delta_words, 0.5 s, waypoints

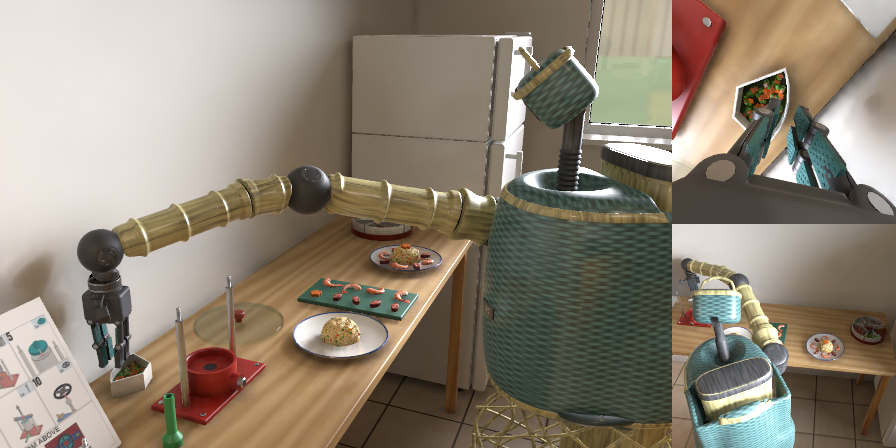R -464 648 1139, 0 100 1, -100 0 6, 21. Base. Camera 717, 0 30 95, 100 0 0

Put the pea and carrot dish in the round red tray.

R down 23 near 2 tipaway 0 close 21 B500500500
